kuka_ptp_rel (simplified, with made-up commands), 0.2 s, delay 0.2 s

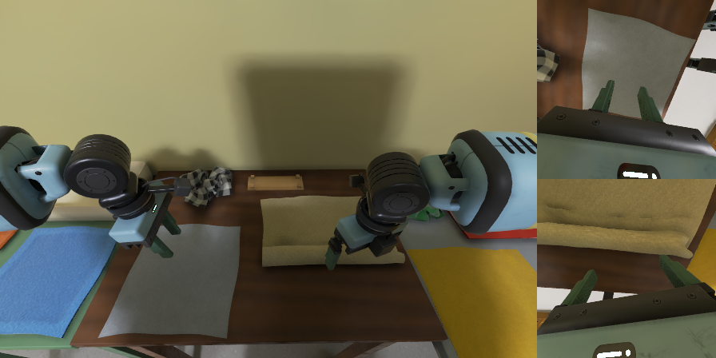R joints 124 45 -110 124 89 -76 59, 402 -182 904, 0 -1 -100, 34 -94 0, 109. L joints 118 55 -98 122 92 -76 -24, 418 204 927, -1 -16 -99, -100 1 0, 42. Torso joints 425. Base. Head 0 45. Camera 186 0 1336, 71 0 -70, 0 -100 0

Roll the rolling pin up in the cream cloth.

R: PTP_REL {A1 -0.92, A2 -1.85, A3 0.40, A4 0.76, A5 -0.84, A6 -0.04, A7 9.52}
L: PTP_REL {A1 -0.70, A2 6.59, A3 0.56, A4 0.13, A5 0.32, A6 -0.82, A7 -6.47}
